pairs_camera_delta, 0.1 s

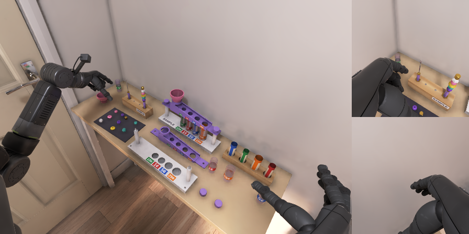R 206 113 357, -4 -44 90, 97 -24 -7, 96, tips 15 -12 123, 21 106 124, 4 106 125, -13 107 122, -28 104 102. L -273 -114 825, 59 49 64, 22 67 -71, 72, tips 15 12 123, 15 -105 124, 6 -43 74, -10 -40 66, -22 -39 60. Base. Camera 659, 2 -73 -68

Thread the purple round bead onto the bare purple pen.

R: position x=+0 y=+0 z=+0 rotation rx=+0.0 ry=+0.0 rz=+0.1 | L: position x=-38 y=+11 z=+21 rotation rx=-0.8 ry=+3.9 rz=+4.6 grip=-1 thumb thumb_x=+0 thumb_y=+0 thumb_z=+0 index index_x=+0 index_y=+0 index_z=+0 middle middle_x=+0 middle_y=+0 middle_z=+0 ring ring_x=+0 ring_y=+0 ring_z=+0 little little_x=+0 little_y=+0 little_z=+0
